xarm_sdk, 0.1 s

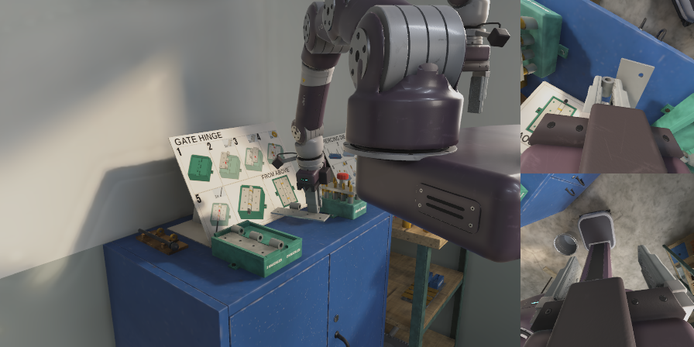R 291 -159 344, 1 0 -100, 1 -100 0, 94. L 560 17 74, 17 -20 -96, -62 74 -26, 19. Base. Camera -306 512 418, 90 -35 -25, -37 -93 -2
right.set_servo_cartesian([291.5, -158.9, 343.8, -180.0, -0.3, 0.5])
right.set_gripper_position(850)
left.set_servo_cartesian([560.3, 16.5, 73.6, -164.7, -0.3, -139.9])
left.set_gripper_position(172)
base.move(0.0, 0.0, 0.0)

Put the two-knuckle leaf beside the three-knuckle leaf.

right.set_servo_cartesian([290.8, -158.8, 343.9, -180.1, -0.4, 0.5])
left.set_servo_cartesian([558.6, 34.6, 94.5, -165.2, -0.8, -120.3])
left.set_gripper_position(3)
base.move(0.0, -0.2, 0.0)
